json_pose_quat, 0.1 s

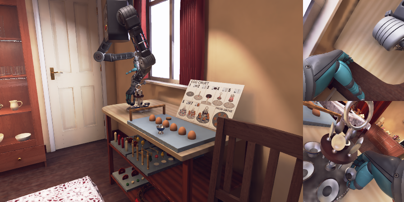R 93 5 56, 0 0 -100, -76 -64 0, 42, tips 16 18 125, 24 76 125, 6 75 125, -10 41 59. L 143 241 243, -70 11 -71, -71 5 70, 96, tips 15 12 123, 21 -106 124, 4 -106 125, -13 -107 122. Base. Camera -224 -1690 436, 27 94 -21, 96 -28 -1
{"right": {"position": [0.093, 0.005, 0.056], "rotation": [0.000, -0.907, 0.422, 0.000], "gripper": 0.042, "thumb": [0.016, 0.018, 0.125], "index": [0.024, 0.076, 0.125], "middle": [0.006, 0.075, 0.125], "ring": [-0.010, 0.041, 0.059]}, "left": {"position": [0.143, 0.241, 0.243], "rotation": [0.240, 0.622, -0.684, -0.295], "gripper": 0.096, "thumb": [0.015, 0.012, 0.123], "index": [0.021, -0.106, 0.124], "middle": [0.004, -0.106, 0.125], "ring": [-0.013, -0.107, 0.122]}, "base": [0.000, 0.000, 0.000]}

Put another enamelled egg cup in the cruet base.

{"right": {"position": [0.094, 0.004, 0.056], "gripper": 0.028, "thumb": [0.015, 0.023, 0.124], "index": [0.023, 0.073, 0.125], "middle": [0.006, 0.073, 0.124]}}
